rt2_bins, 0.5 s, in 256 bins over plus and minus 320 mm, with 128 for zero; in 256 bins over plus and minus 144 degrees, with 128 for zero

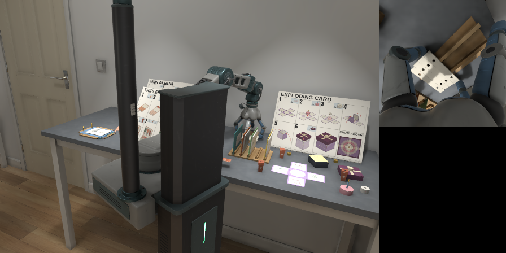R 64 -680 23, 0 0 -100, -92 -39 0, 108, tips 0 -62 158, 121 0 141, 0 65 158, -121 0 141. Base. Camera -678 553 557, 66 -68 -33, -71 -70 3

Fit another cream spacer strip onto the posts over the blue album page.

0 128 128 136 128 128 128 107 128 128 128 128 128 128 128 128 128 129 128 129 128 128 128
